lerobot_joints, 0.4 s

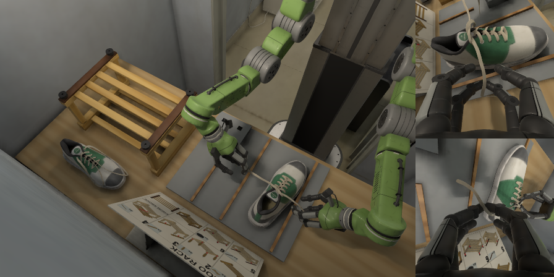R joints 8 -5 58 55 91 -141 -47, 518 -117 128, 0 57 -82, -27 79 55, 0, tips 18 -5 145, 18 7 144, -18 25 147, -18 -24 147. L joints 12 -9 64 39 88 -126 19, 510 117 83, 0 -69 -73, -94 24 -23, 32, tips 18 24 147, 18 -24 146, -18 -7 146, -18 7 146. Torso joints 750. Base. Camera 878 60 1024, -38 -31 -87, -57 82 -4
{"right_j1.pos": 8.2, "right_j2.pos": -5.5, "right_j3.pos": 58.2, "right_j4.pos": 55.0, "right_j5.pos": 91.3, "right_j6.pos": -140.6, "right_j7.pos": -47.5, "right_grip.pos": 0, "right_thumb_x.pos": 18.0, "right_thumb_y.pos": -4.8, "right_thumb_z.pos": 145.0, "right_index_x.pos": 18.4, "right_index_y.pos": 7.1, "right_index_z.pos": 144.0, "right_middle_x.pos": -18.4, "right_middle_y.pos": 24.8, "right_middle_z.pos": 146.8, "right_ring_x.pos": -18.4, "right_ring_y.pos": -24.4, "right_ring_z.pos": 147.0, "left_j1.pos": 12.2, "left_j2.pos": -9.2, "left_j3.pos": 63.7, "left_j4.pos": 39.3, "left_j5.pos": 87.9, "left_j6.pos": -126.1, "left_j7.pos": 18.7, "left_grip.pos": 26, "left_thumb_x.pos": 18.3, "left_thumb_y.pos": 24.1, "left_thumb_z.pos": 146.5, "left_index_x.pos": 18.4, "left_index_y.pos": -24.2, "left_index_z.pos": 146.5, "left_middle_x.pos": -18.4, "left_middle_y.pos": -7.2, "left_middle_z.pos": 145.6, "left_ring_x.pos": -18.4, "left_ring_y.pos": 7.4, "left_ring_z.pos": 145.8, "t1.pos": 750.5, "forward.pos": 0.0, "left.pos": 0.0, "turn_left.pos": 0.0}

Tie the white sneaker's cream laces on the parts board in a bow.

{"right_j1.pos": 9.4, "right_j2.pos": -4.2, "right_j3.pos": 55.2, "right_j4.pos": 57.1, "right_j5.pos": 95.6, "right_j6.pos": -142.2, "right_j7.pos": -61.9, "right_grip.pos": 0, "right_thumb_x.pos": 18.1, "right_thumb_y.pos": -2.4, "right_thumb_z.pos": 144.1, "right_index_x.pos": 18.4, "right_index_y.pos": -1.9, "right_index_z.pos": 139.1, "right_middle_x.pos": -18.4, "right_middle_y.pos": 24.4, "right_middle_z.pos": 146.7, "right_ring_x.pos": -18.4, "right_ring_y.pos": -24.3, "right_ring_z.pos": 147.0, "left_j1.pos": 12.2, "left_j2.pos": -11.1, "left_j3.pos": 68.8, "left_j4.pos": 40.1, "left_j5.pos": 84.1, "left_j6.pos": -129.5, "left_j7.pos": 24.5, "left_grip.pos": 26, "left_thumb_x.pos": 18.3, "left_thumb_y.pos": 24.3, "left_thumb_z.pos": 146.5, "left_index_x.pos": 18.4, "left_index_y.pos": -24.2, "left_index_z.pos": 146.4, "left_middle_x.pos": -18.4, "left_middle_y.pos": -6.5, "left_middle_z.pos": 145.3, "left_ring_x.pos": -18.4, "left_ring_y.pos": 6.6, "left_ring_z.pos": 145.5, "t1.pos": 750.2, "forward.pos": 0.0, "left.pos": 0.0, "turn_left.pos": 0.0}
